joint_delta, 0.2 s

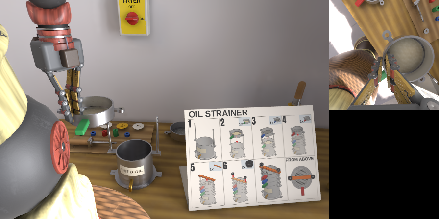R joints -26 -21 26 130 1 45 135, 306 138 1063, 1 1 -100, 94 -33 0, 7. Torso joints 243. Camera -84 -196 1301, 87 21 -44, 24 -97 0

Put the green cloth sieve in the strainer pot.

R580495508513482486478493
